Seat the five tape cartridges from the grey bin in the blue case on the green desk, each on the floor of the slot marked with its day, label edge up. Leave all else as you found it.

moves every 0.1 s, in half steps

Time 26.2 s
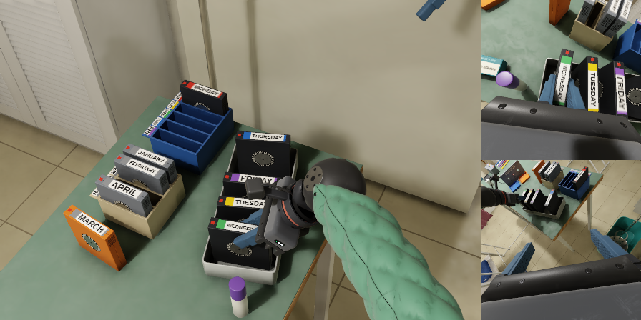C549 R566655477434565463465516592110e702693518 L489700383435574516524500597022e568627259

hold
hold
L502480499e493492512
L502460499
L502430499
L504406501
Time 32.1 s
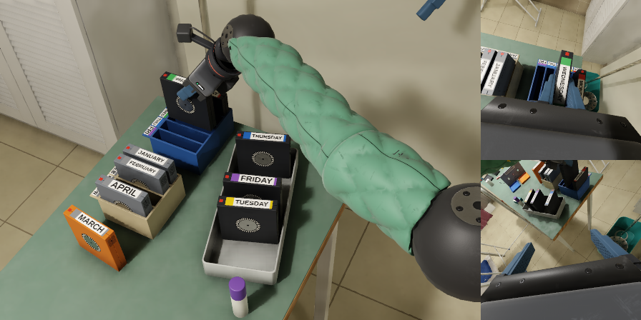C549 R566655477434565463465516592110e702693518 L463684456441574532548500588022e556623327

L503492497496502493500
L503488497493502490500
L503490495493502490500
L503492497493500491500
L503500495496500493500
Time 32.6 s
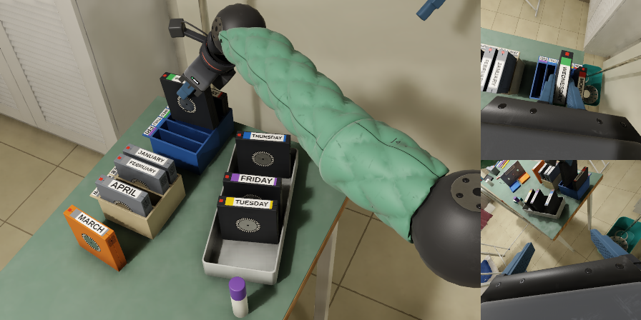C549 R566655477434565463465516592110e702693518 L464683456448581528549501587022e556621330

L503504497
L501510498
hold
hold
L503496497
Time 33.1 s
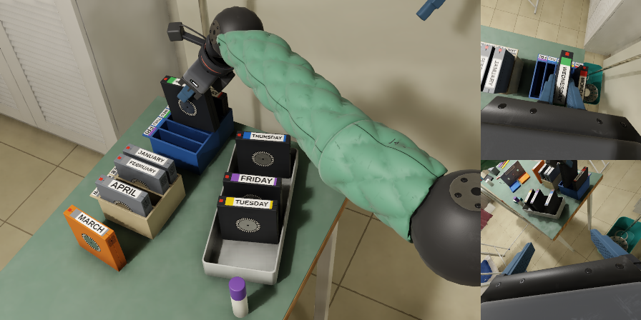C549 R566655477434565463465516592110e702693518 L464685456450581528549500587022e556622331

hold
L503498497
L501510498
L501526498498500501500
L501542498
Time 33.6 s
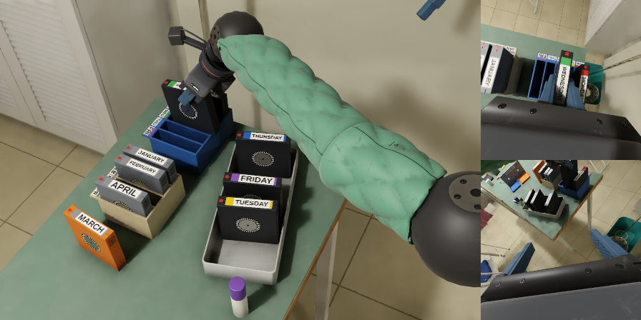C549 R566655477434565463465516592110e702693518 L464687456449581528549500587021e556623331

L503558497
L505568496
L501556498
L499540498
L501522496501500502514
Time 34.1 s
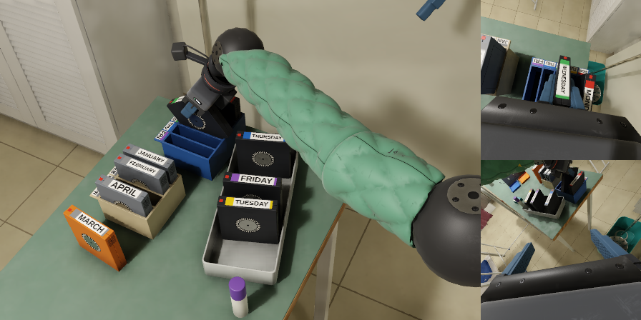C549 R566655477434565463465516592110e702693518 L464696456450582528549500587022e557628334

L503518495501500502500
hold
L501496498
hold
hold
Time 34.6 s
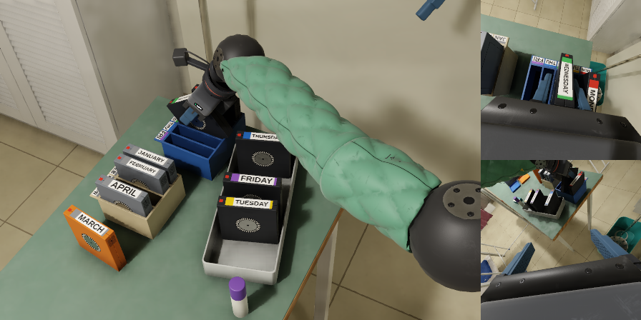C549 R566655477434565463465516592110e702693518 L464699456449582528549500587036e557629333

hold
hold
hold
L501496498499500496500
L501492498495500491500
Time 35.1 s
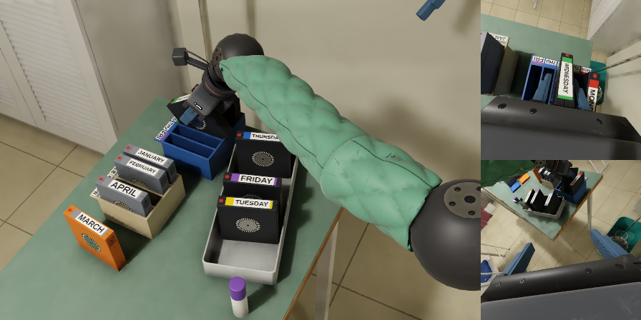C549 R566655477434565463465516592110e702693518 L464698456451583527549500587036e557629333

L502488499491500484500
L504486501488500479500
L504484501486500473500
L506484498483500469500
L506484498485500471500
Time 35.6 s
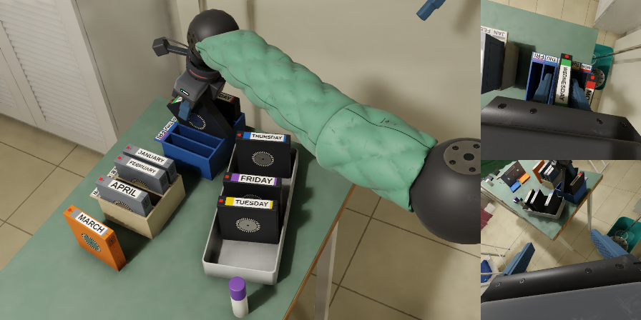C549 R566655477434565463465516592110e702693518 L464696456471594516549500587036e559626346

L506484498487500477500
L505486495489500482500
L507488496492500488500
hold
hold
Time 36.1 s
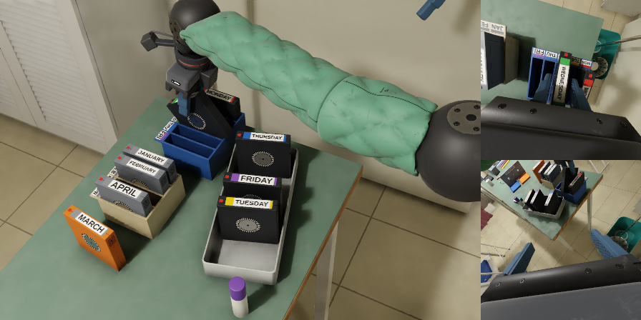C549 R566655477434565463465516592110e702693518 L464694456483598510549500587036e562624358

L503496495500500500500
L503496495500500500464
hold
L505496496
hold
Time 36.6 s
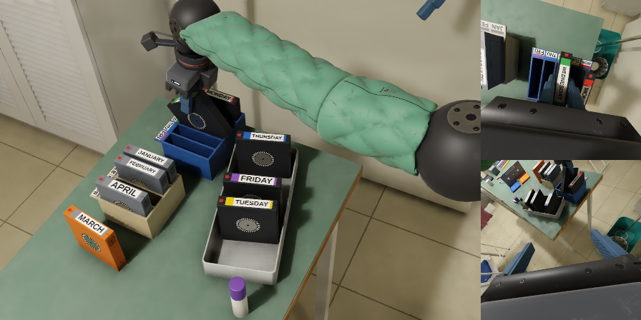C549 R566655477434565463465516592110e702693518 L464694456483598510549500587022e562624358

hold
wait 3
L501478496504500505500
L501460496507500509500
L500448494509500516500
L507450494512500521500
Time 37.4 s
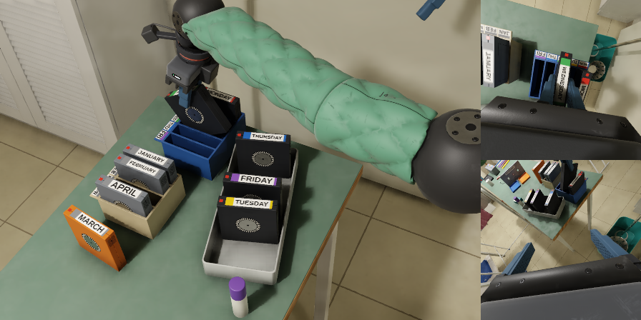C549 R566655477434565463465516592110e702693518 L464688456477596513549500587022e560622351

L510458491516500529500
L514470490519500532500
L516482489520500534500
L516486491518500534500
L516486491517500531500
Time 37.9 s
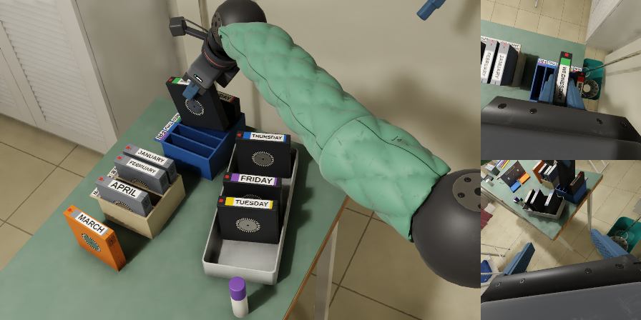C549 R566655477434565463465516592110e703693518 L467682454453584526549500587022e555620328

L516486491516502529500e497510468
L514488492512502521500
L511490495508500514500
L507496496504500507500
hold
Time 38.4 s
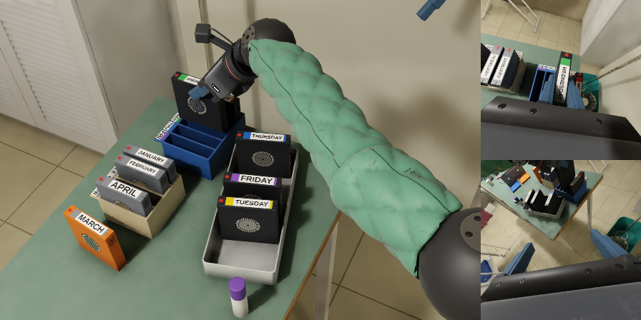C549 R566655477434565463465516592110e703693518 L469680453438570535549500587022e555621318

hold
hold
L499502498
L499508498502500501500
L499516498
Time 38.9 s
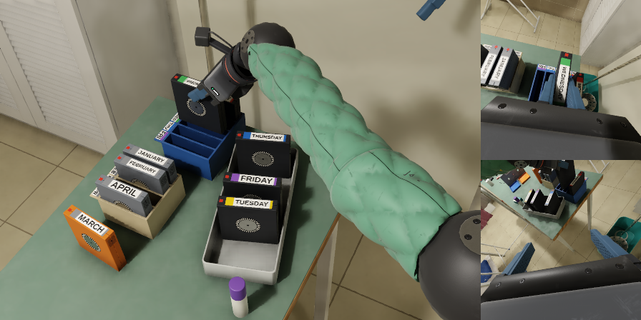C549 R566655477434565463465516592110e702693518 L469682453437569536549499587022e555622318

L501518498
L504520499
L504516499
L504508499
L502500499
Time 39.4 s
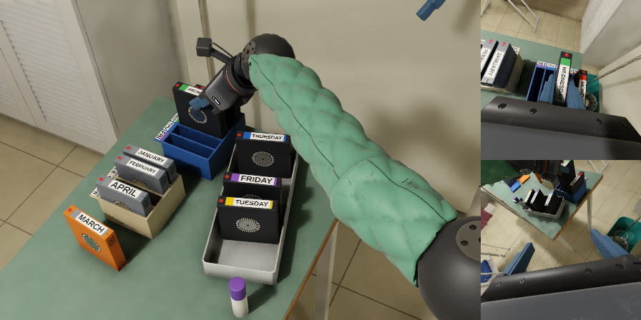C549 R566655477434565463465516592110e703693518 L469687453437569536549499587022e555625318

hold
hold
L504510499
L502526499
L502544499
L501550498e506532527
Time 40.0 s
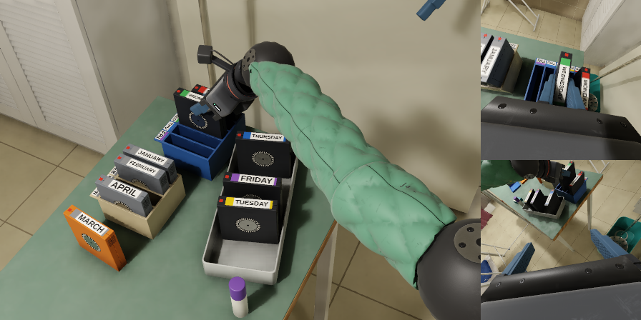C549 R566655477434565463465516592110e702693518 L469692453437569536549499587022e556628319

L503544497e505526526
L503528497
L503512497
L503506497500498500514
hold
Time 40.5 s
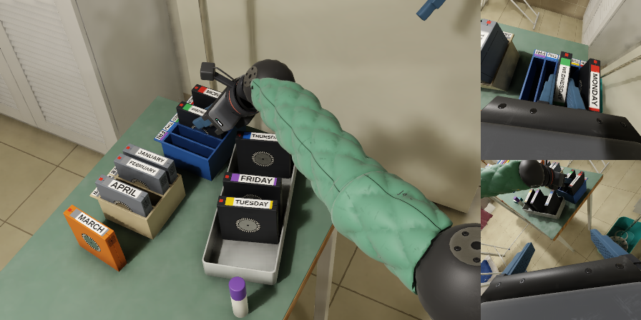C549 R566655477434565463465516592110e702693518 L469700453437569536549499587022e556631320

hold
hold
L502498499
L502496499
hold
hold
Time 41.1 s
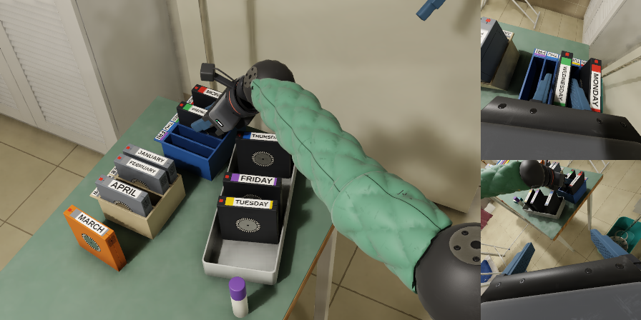C549 R566655477434565463465516592110e702693518 L469700453437569535548499588036e556631321

L504480499
L502462499
L501436498
L506422492
L521430465499492498500e496468478
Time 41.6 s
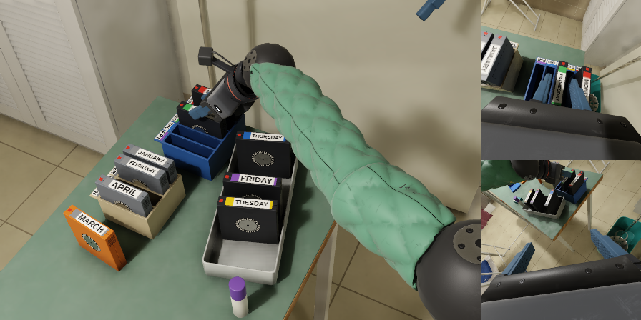C549 R566655477434565463465516592110e702693518 L469689452437569535548499588036e555626318

L540456437499484496500
L548478414499478496500
R501496498 L553496408499476496500
L556504403496476495500
L556506405496476495500e508502442
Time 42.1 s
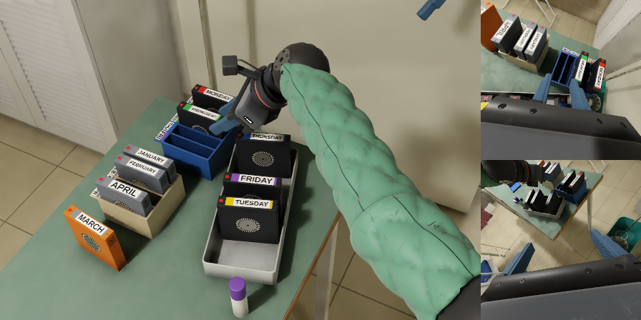C549 R566655477434565463465516592110e702693518 L481684432434571523532499595036e556623300

L555506409496478495500e509502445
L551508417497482497500e509502452
L544512429499488496500
R502498501 L534512445499492498500
L525512462
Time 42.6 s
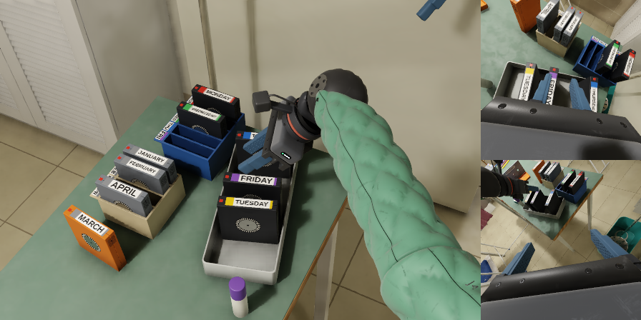C549 R566655477434565463465516592110e702693518 L492686412433573513519499598036e559622283

L518510474
L510504485
hold
hold
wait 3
L503496503
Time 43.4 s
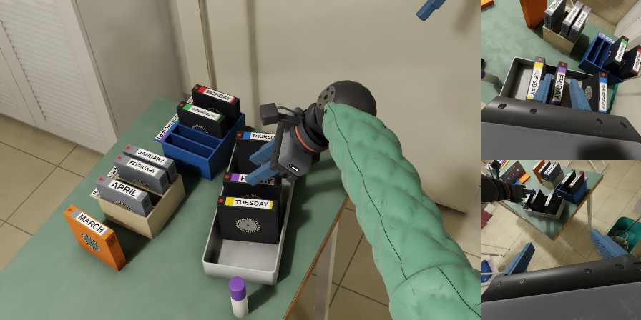C549 R566655477434565463465516592110e702693518 L494688408434574512518500598036e560623280

hold
hold
hold
L502508499
L502524499
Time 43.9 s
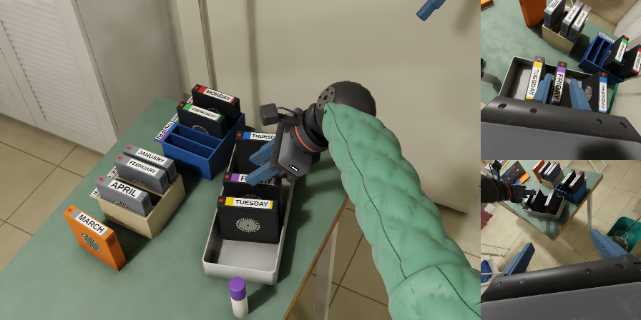C549 R566655477434565463465516592110e702693518 L494689408433574512518500598036e560623280

L502538499
L504544501
L504540501e498522521
L502532501e497514519
L502516499
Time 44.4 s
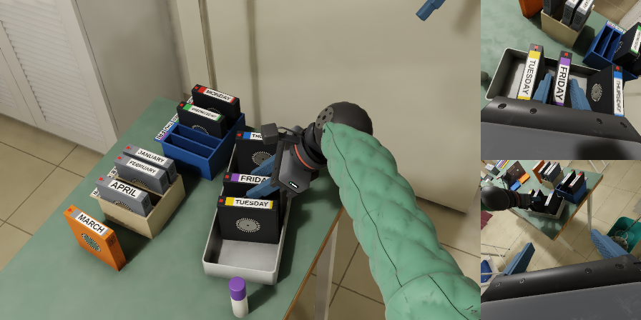C549 R566655477434565463465516592110e702693518 L494700408434574512518500598036e560628282

L504506499
L502498499
L502496499500500500464
hold
L502496501
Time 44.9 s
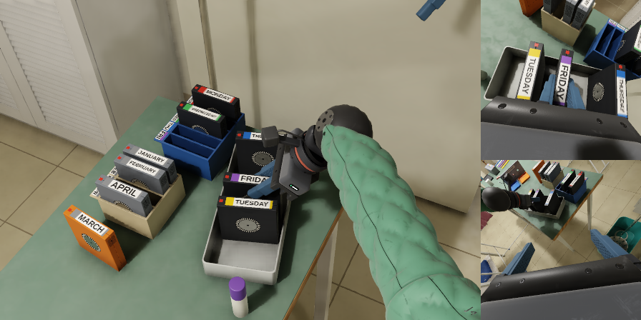C549 R566655477434565463465516592110e702693518 L495700408434574512518500598022e560628282

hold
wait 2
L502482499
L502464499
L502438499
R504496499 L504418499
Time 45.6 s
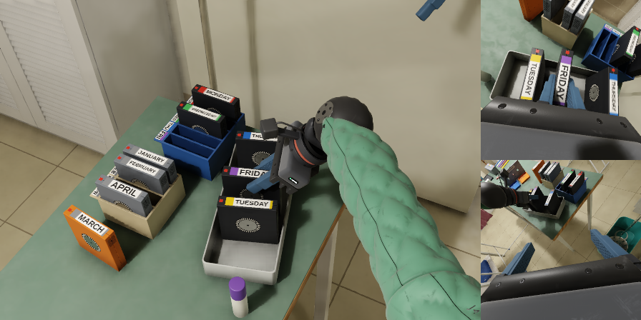C549 R566655477434565463465516592110e702693518 L494696408434574512518500598022e560626281

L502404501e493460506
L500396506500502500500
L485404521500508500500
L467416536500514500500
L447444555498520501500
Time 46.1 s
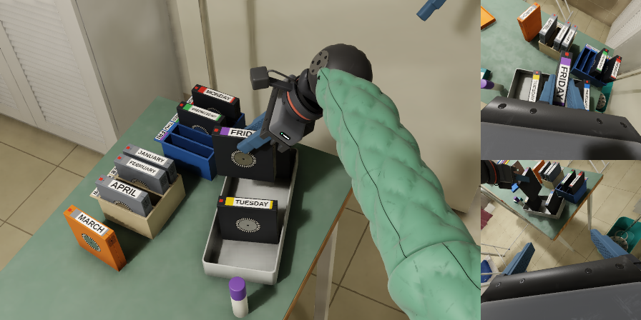C549 R566655477434565463465516592110e702693518 L491671412435574516523500597022e559616281

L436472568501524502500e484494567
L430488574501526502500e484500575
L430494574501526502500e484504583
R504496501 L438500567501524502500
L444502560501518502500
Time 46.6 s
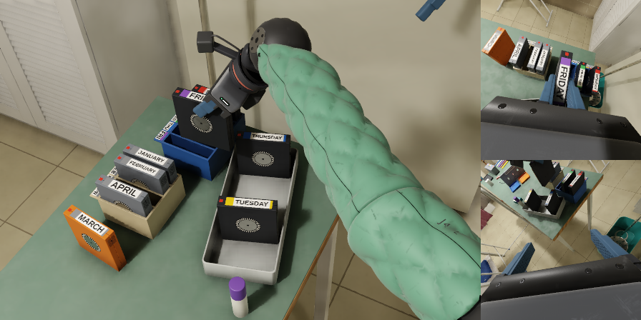C549 R566655477434565463465516592110e702693518 L473668430440574529544500590022e556614297

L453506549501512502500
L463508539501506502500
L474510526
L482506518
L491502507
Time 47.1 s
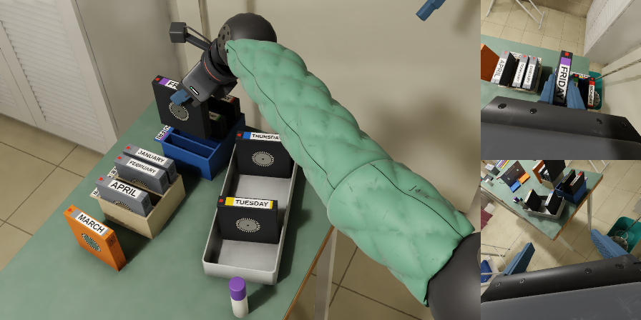C549 R566655477434565463465516592110e702693518 L463671440441574533549500587022e555617309

hold
L504496499
hold
L504498499
L502512499
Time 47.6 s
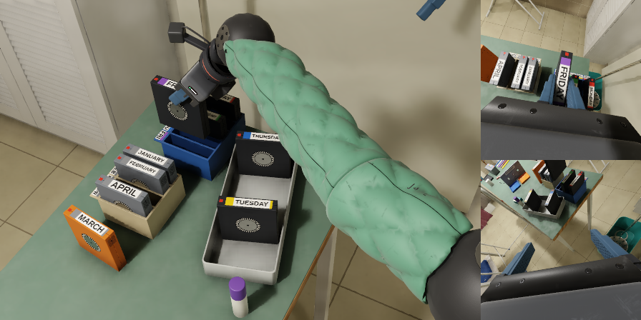C549 R566655477434565463465516592110e702693518 L463672440441574533549500587022e555617310

L502528499502500499500
L502542499e500526529
L502548499
L504538499
L504526499
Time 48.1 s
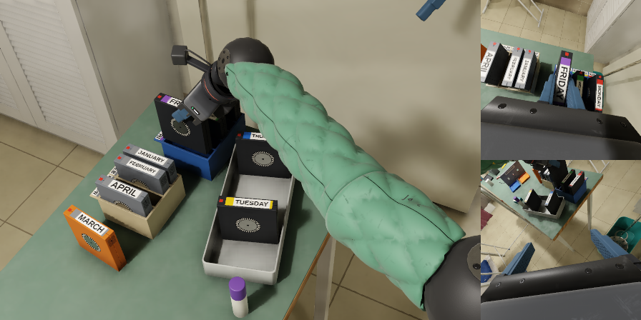C549 R566655477434565463465516592110e703693518 L462683440441574533549499587022e555621311

L504518499
L504514499
L502506499
hold
hold
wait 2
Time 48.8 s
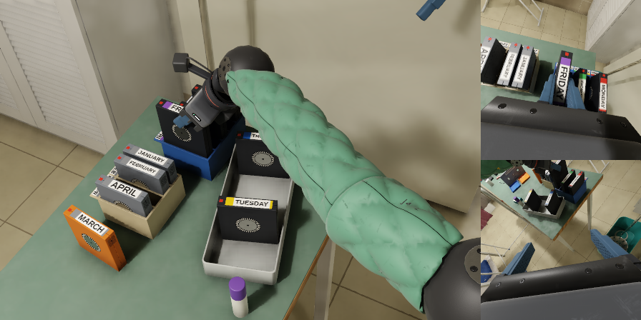C549 R566655477434565463465516592110e703693518 L463686441441574533549499587022e555624312

L503496497
hold
L503494497
hold
hold
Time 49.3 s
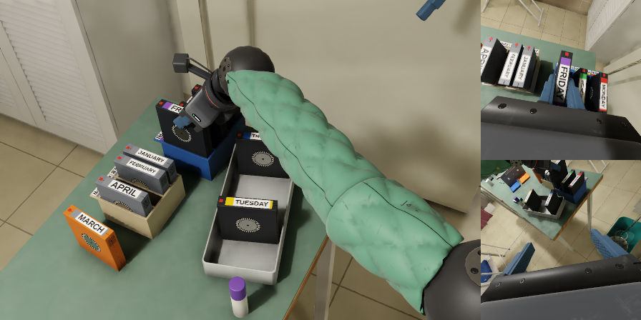C549 R566655477434565463465516592110e703693518 L463686440441574533549499587022e555624311

L502496499
L502498499
L502510499
L504526499
L504544499
L504552499
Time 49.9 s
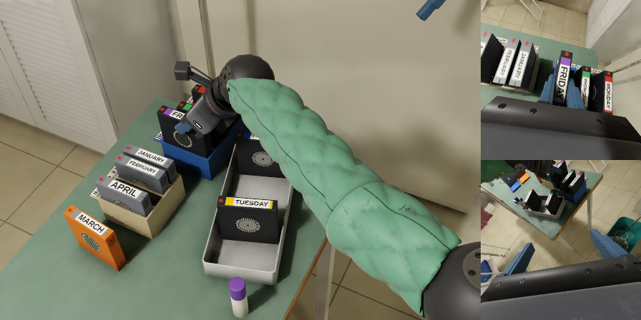C549 R566655477434565463465516592110e703693518 L462692440441574533549499587022e556627312

L504544499
L504528499
L504512499
L504504499500500500514
L502500499
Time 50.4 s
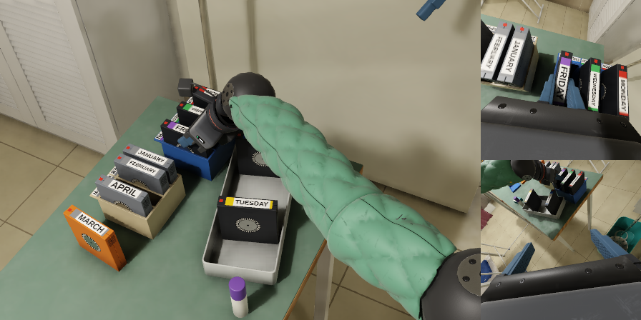C549 R566655477434565463465516592110e703693518 L463699440441574533549499587022e556631313

hold
hold
hold
hold
L504478499e497490519
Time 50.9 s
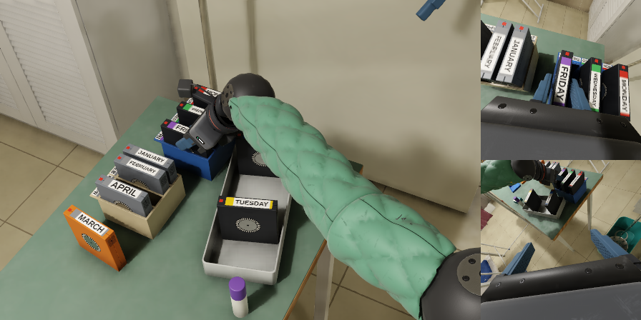C549 R566655477434565463465516592110e703693518 L463700440441574533549499587036e556631313

L502458499500500500540e497484518
L501428498500500500540e495474512
L505414496498502499540
L518414497489516497540
L532436497477532494539
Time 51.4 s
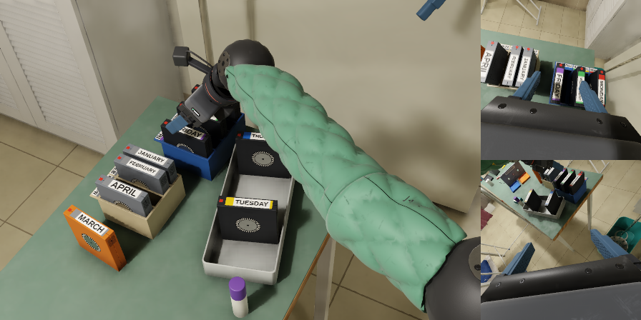C549 R566655477434565463465516592110e702693518 L465682440445576534555503583083e555621310

L543464496470544490500
L548490495468548488500
L550502494466550489500
L550502494466550489500
L550502492466550489500
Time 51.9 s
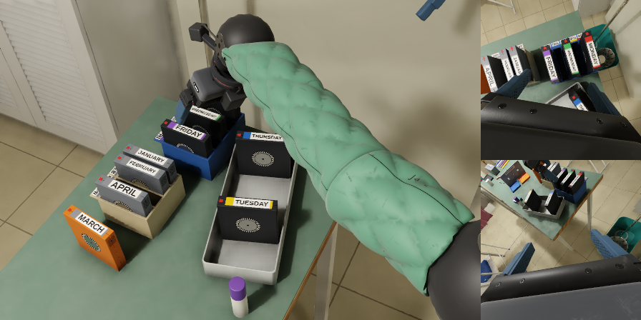C549 R566655477434565463465516592110e702693518 L477680438466590528586517548110e554614310

L549500490466550489500
L549500490466550489500
L551500490466550489500
L552504487466548489500
L555504489470544490500
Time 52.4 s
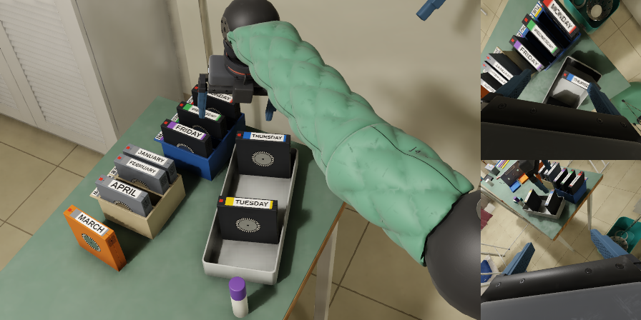C549 R566655477434565463465516592110e702693518 L489682435484598510599516501110e554610315

L559508489475536493500
L559510487482524495500
L549512490491512496500
L536508494e499508513
L520504496e500504515
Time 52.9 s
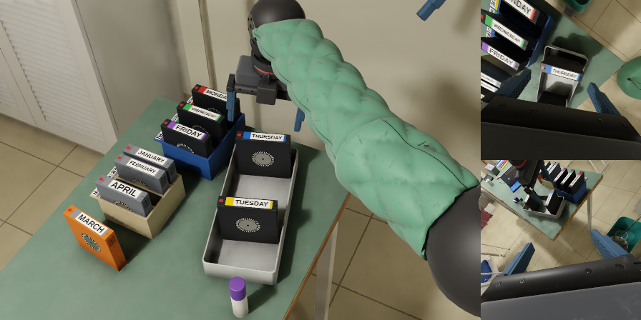C549 R566655477434565463465516592110e702693518 L501685434488599502598512484110e554609315

L508498498500500500500e501506516
Re492504494
hold
hold
L500508500500502500500
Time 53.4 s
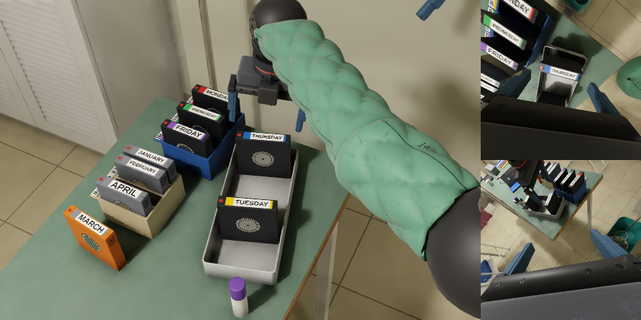C549 R566655477434565463465516592110e702693518 L501685433488599502598512484110e554609315

L499524498
L498540499
L496542499
L496542499
L498530499
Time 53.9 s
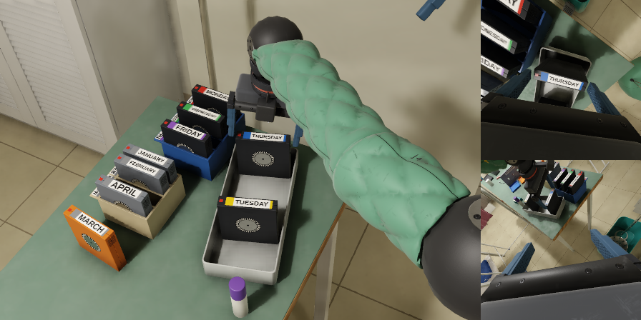C549 R566655477434565463465516592110e702693518 L500695434488599502598512483110e554614317

L500518500
hold
L501498498
L501498498500500500460
L502498499500500500460
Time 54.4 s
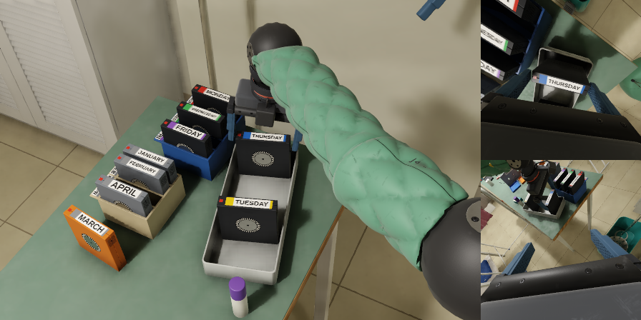C549 R566655477434565463465516592110e702693518 L500698434488599502598512483110e554615317

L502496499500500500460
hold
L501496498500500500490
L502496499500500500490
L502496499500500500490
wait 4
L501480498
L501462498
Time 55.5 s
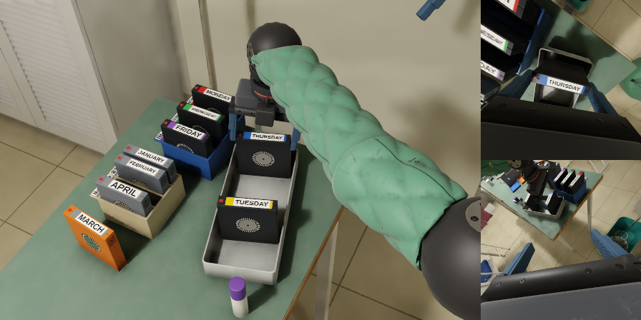C549 R566655477434565463465516592110e702693518 L500697434489599502598512483103e554615317

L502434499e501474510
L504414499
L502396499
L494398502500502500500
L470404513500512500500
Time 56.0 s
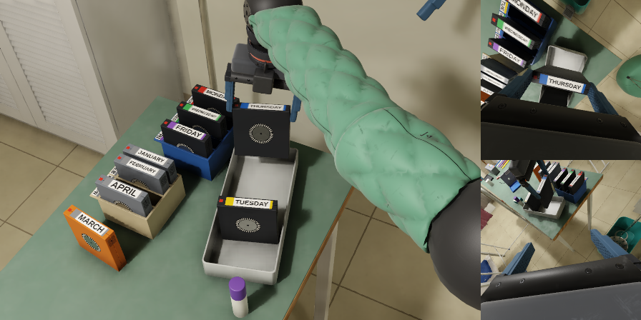C549 R566655477434565463465516592110e703693518 L499676434488599502598512483103e554605315

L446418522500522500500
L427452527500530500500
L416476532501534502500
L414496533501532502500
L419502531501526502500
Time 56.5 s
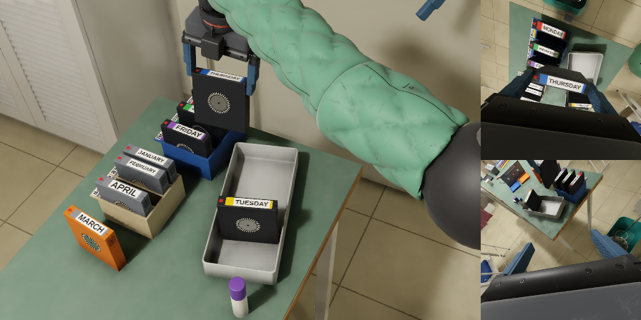C549 R566655477434565463465516592110e703693518 L480665441490599505590511459103e555603331

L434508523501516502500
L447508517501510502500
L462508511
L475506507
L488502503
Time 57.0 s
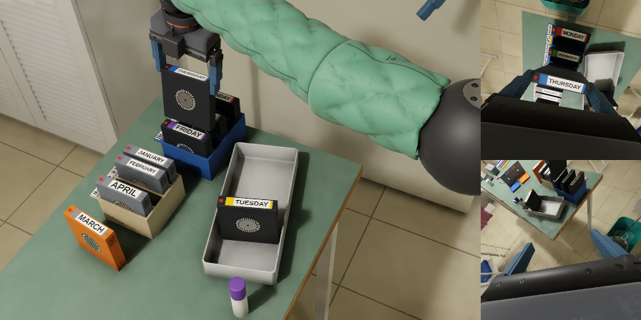C549 R566655477434565463465516592110e703693518 L467668446491599506586511451103e558606348

L498498499499500502500
L503496497
hold
L503496497502500499500
L503496497506500498500
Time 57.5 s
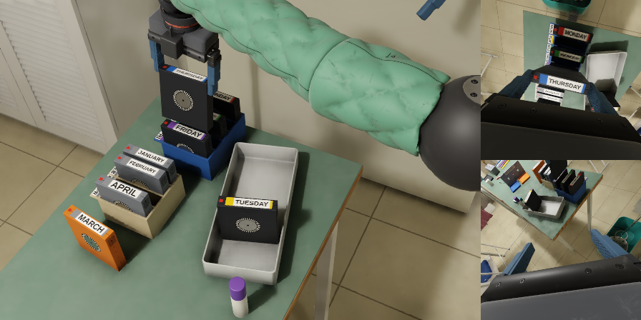C549 R566655477434565463465516592110e703693518 L466668447490599506586512451103e558606348

L501498498509500495500
L501498496514502492500
L501500498520504488500
L503506495520504490500
L503514497516502491500
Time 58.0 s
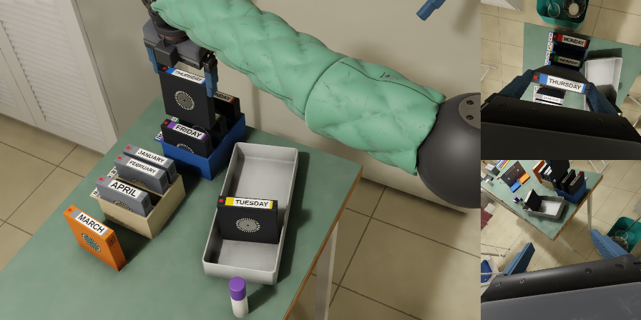C549 R566655477434565463465516592110e703693518 L466670447497598519586512451103e557610345

L503526497
L504536499
L504538499
L503534497
L503528497
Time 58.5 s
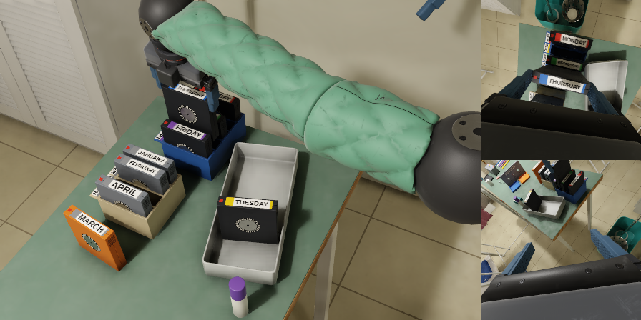C549 R566655477434565463465516592110e703693518 L466679447500598522586511451103e558615345

L503518497
L504514499
L503512497
L505508496
hold
